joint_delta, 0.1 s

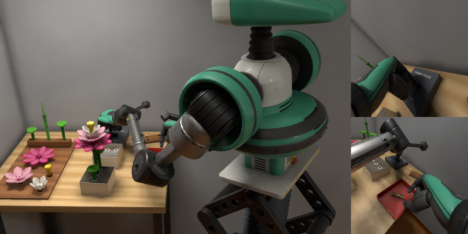R joints 24 20 -65 126 -20 -103 99, 377 5 80, 25 24 -94, 84 -53 9, 13, tips 15 27 125, 15 66 126, 6 43 74, -10 40 66, -22 39 60. L joints 41 7 -43 74 -5 -47 46, 658 -3 54, 35 -13 -93, -93 7 -36, 0, tips 21 -44 80, 17 -51 125, 6 -44 74, -10 -40 66, -22 -38 60. Torso joints 268. Base. Camera -362 885 800, 54 -70 -46, -80 -61 -2

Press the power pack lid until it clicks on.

R499500499500499500501499t500500500i500499500m500500500r500500500l500500499 L499526495578534438477500t500499500i500501500m500500501r500500500l500500500 B500500500
